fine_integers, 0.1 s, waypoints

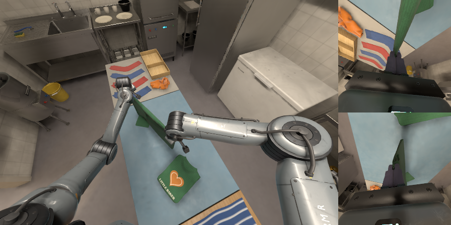R 431 54 276, 22 6 -97, -87 46 -17, 5. L 636 442 277, 31 27 -91, -87 46 -16, 5. Base. Head 17 60. Camera 224 20 919, 48 15 -87, 30 -95 0
43117,5447,27562,-15231,24950,-917,476,63631,44198,27702,-14432,23057,978,475,0,0,0,3016,10490

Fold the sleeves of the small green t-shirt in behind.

43616,5181,27155,-15263,24888,-314,0,64161,43929,27336,-14401,23006,1159,0,-2,-3,-2,3013,10490
